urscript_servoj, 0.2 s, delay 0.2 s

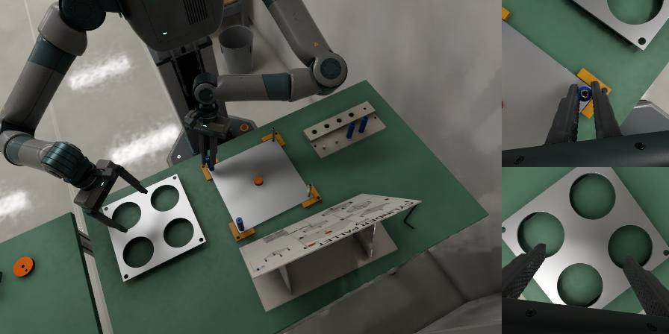R joints 19 56 -14 124 -112 96 -6, 501 -366 117, 21 21 -96, 71 -71 0, 113. L joints 64 11 -94 124 -137 88 67, 425 -104 61, 27 -27 -93, -70 -71 0, 18. Torso joints 800. Base. Camera 1015 -162 1013, -46 15 -87, 44 90 -7
servoj([0.3342, 0.9849, -0.2485, 2.1579, -1.9471, 1.6745, -0.0999]) # right
rq_move(30) # right
servoj([1.1223, 0.1901, -1.6462, 2.1616, -2.3860, 1.5304, 1.1717]) # left
rq_move(220) # left
set_torso([0.800])
set_base([0.000, 0.000, 0.0000])

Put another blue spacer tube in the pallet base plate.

servoj([1.1258, 0.1905, -1.6429, 2.1663, -2.3805, 1.5348, 1.1733]) # left
rq_move(180) # left
set_base([0.000, 0.000, -0.0002])
